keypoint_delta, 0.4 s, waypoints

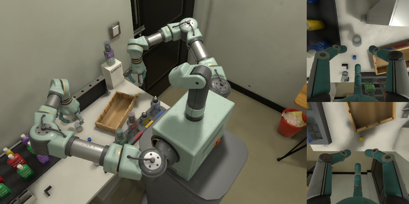R -100 925 934, 1 100 0, -34 0 94, 40, tips 0 -28 147, 24 14 147, -24 14 146. L -416 938 682, 0 100 4, 14 -4 99, 62, tips 0 39 147, 34 -20 147, -34 -20 147. Base. Camera 1958, -1 77 64, 100 2 0

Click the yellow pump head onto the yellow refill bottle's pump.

R476588494514500503486499499t500500500i500500500m500500500 L490539517499504494499497485t500500500i500500500m500500500 B500500500
